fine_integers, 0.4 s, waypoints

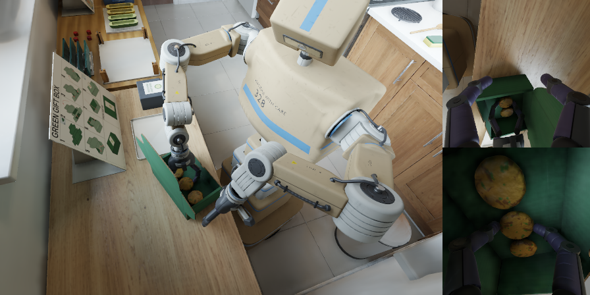R 444 -21 769, 5 24 -97, -97 23 0, 51, tips 0 -34 146, 0 34 146. L 440 176 878, 25 -12 -96, 96 13 23, 76, tips 0 47 146, 0 -46 147. Base. Camera 616 365 1608, -37 -44 -82, -83 56 7
44424,-2059,76901,-18274,22996,2346,5113,0,-3351,14586,0,3422,14622,43976,17560,87843,19129,21416,1135,7638,0,4676,14590,0,-4622,14652,0,0,0

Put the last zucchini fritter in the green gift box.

44398,-2127,76764,-18260,23010,2408,8290,0,-5043,14568,0,5047,14596,47333,17246,87591,19887,21874,-216,7638,0,4625,14590,0,-4627,14646,33,-56,9
